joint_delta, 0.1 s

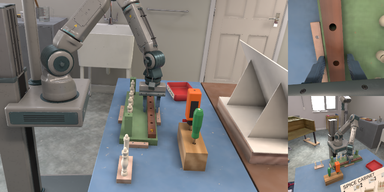R joints -28 36 -46 125 44 37 46, 459 -68 37, 0 0 -100, -100 9 0, 44. Torso joints 479. Base. Camera 310 -1101 563, 10 91 -41, 99 -9 5

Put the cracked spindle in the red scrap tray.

R491491488500488509510500 B500500500
